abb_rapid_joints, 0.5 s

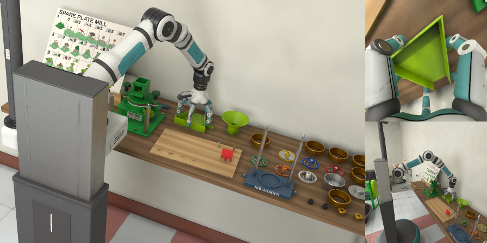R joints 22 53 81 0 46 -18, 639 -231 28, 0 0 -100, 100 -6 0, 127, tips 0 -73 146, 67 -22 146, 42 57 146, -41 57 147, -68 -22 147. Torso joints 703. Base. Camera -1106 -655 1119, 82 22 -53, 34 -93 13
MoveAbsJ [21.8,52.6,81.4,-0.1,46.1,-18.4], vmax, fine, tool0;
g_MoveTo 127.4;
Set_thumb [0.0,-73.5,146.5];
Set_index [67.3,-22.1,146.2];
Set_middle [41.6,57.3,146.3];
Set_ring [-41.4,57.4,146.5];
Set_little [-67.5,-21.9,146.5];
Set_torso [703.3];
Set_base [0.0,0.0,0.0];

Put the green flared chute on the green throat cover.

MoveAbsJ [21.7,52.6,81.4,-0.1,46.1,-18.4], vmax, fine, tool0;
g_MoveTo 102.4;
Set_thumb [0.0,-56.9,146.8];
Set_index [45.3,-15.1,145.6];
Set_middle [27.4,38.4,145.7];
Set_ring [-28.2,38.8,146.0];
Set_little [-46.1,-14.8,145.9];
Set_base [-0.2,-0.2,0.0];
